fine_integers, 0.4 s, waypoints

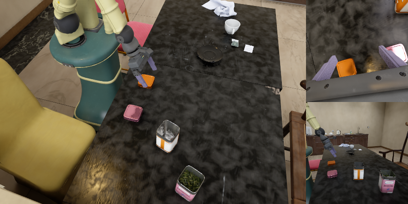R 183 450 893, 5 47 -88, 100 -9 1, 106. Camera 856 661 1625, -58 -17 -80, -28 96 0
18349,45009,89267,-20411,-18691,-5180,10560

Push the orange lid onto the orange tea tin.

11432,40944,81517,-19997,-19848,-4194,10560
